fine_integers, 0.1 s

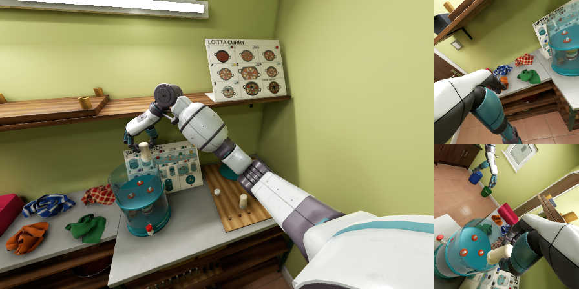R 765 -101 409, 32 1 -95, 15 99 6, 30, tips 22 32 153, 34 82 154, 9 83 154. L 550 372 286, 0 0 -100, -100 0 0, 119, tips 21 13 152, 30 -130 154, 6 -130 154. Base. Head -33 31. Camera 119 -49 761, 72 -47 -52, -55 -84 0
76545,-10054,40917,2287,28135,565,3023,2165,3177,15313,3363,8169,15413,888,8312,15401,55041,37181,28624,22228,-22199,-48,11900,2136,1349,15195,2991,-12958,15360,574,-13009,15448,0,0,0,-5780,5420

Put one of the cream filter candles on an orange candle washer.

78368,-6272,40320,826,28190,910,1573,2165,4777,14913,3275,7524,15240,858,7552,15131,55006,37168,28628,22217,-22195,-7,11900,2134,1348,15194,2991,-12956,15361,574,-13007,15449,-8,-4,-1,-5776,5420
